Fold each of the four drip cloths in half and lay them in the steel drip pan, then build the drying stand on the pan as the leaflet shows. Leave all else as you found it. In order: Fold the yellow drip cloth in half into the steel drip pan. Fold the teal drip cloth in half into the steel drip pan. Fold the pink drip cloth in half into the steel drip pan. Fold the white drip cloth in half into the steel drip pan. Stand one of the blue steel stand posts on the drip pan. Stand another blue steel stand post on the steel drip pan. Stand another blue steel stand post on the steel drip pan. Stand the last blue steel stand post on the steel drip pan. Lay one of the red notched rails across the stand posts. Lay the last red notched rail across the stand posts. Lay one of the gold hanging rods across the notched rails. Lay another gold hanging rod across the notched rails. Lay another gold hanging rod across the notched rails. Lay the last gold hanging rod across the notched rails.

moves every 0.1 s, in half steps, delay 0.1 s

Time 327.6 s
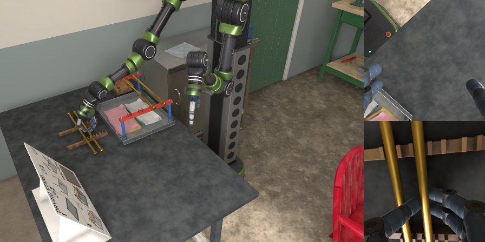C537 R374772590490599493583512555006t500489645i512513647m488512647e451689662 L514710540500600500481500402112t500566646i512436646m488436647e553715607

R502494501
hold
R502494501
hold
R501492502
R501488502
R501484504
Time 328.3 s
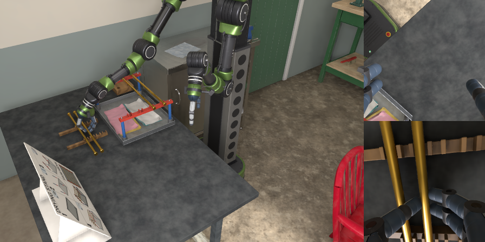C537 R374771590490599493583512555007t500489645i512513647m488513647e452689662 L514710540500600500481500402112t500566646i512436646m488436647e553715608

R503478503
R503470503
R502464501
R502454501
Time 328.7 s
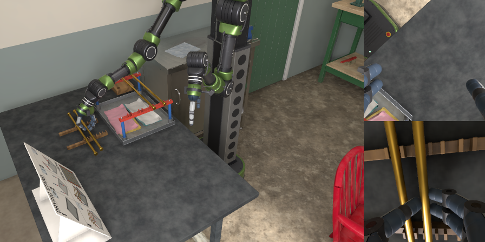C537 R374767590490599493583512555006t500489645i512513647m488512647e453691663 L514710540500600500481500402112t500566646i512436646m488436647e553715608

R501450502
R503448503
R503448503
R504444505
